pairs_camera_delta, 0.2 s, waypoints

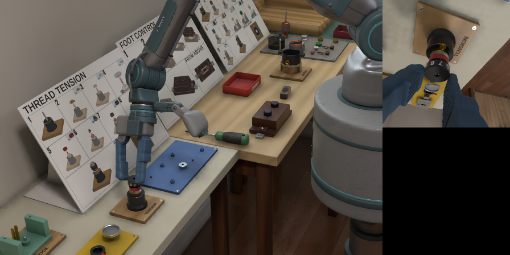R -127 121 1520, -7 100 -6, 91 4 -41, 32. Camera 915, -5 -88 -47

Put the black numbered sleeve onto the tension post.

position x=+0 y=+3 z=+2 rotation rx=-0.3 ry=+0.8 rz=+0.3 grip=-6
